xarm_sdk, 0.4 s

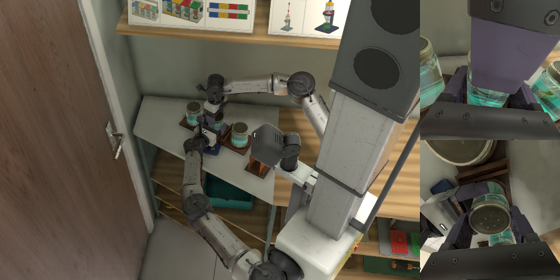R 644 -253 110, 0 0 -100, 5 -100 0, 65. L 644 -249 61, 14 -99 -8, -99 -14 -1, 69. Base. Camera -157 672 1540, 41 -45 -79, -76 -64 -3
right.set_servo_cartesian([644.1, -253.4, 110.0, 180.0, -0.1, 3.1])
right.set_gripper_position(585)
left.set_servo_cartesian([643.6, -249.0, 61.0, -176.3, -85.1, -85.7])
left.set_gripper_position(628)
base.move(0.0, 0.0, 0.0)

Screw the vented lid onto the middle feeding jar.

right.set_servo_cartesian([644.1, -253.6, 107.0, 180.0, -0.1, -6.2])
right.set_gripper_position(496)
left.set_servo_cartesian([643.7, -249.0, 61.0, -175.9, -85.1, -86.2])
left.set_gripper_position(541)
base.move(0.0, -0.1, 0.0)
